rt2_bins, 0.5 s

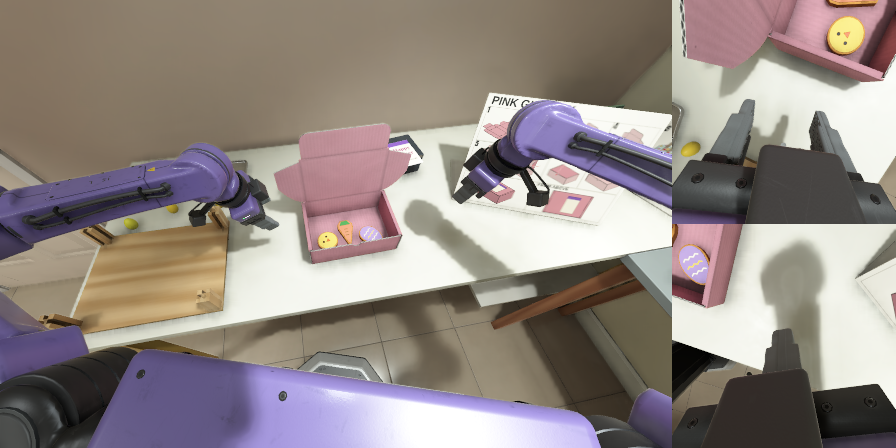R 524 -229 176, 17 15 -97, 76 -65 3, 0. L 450 216 136, 33 -20 -92, -85 -49 -20, 61. Base. Head 7 56. Camera 120 9 617, 55 7 -83, 12 -99 0

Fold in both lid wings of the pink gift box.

0 163 149 130 138 98 190 255 189 151 158 118 83 88 104 128 128 128 128 128
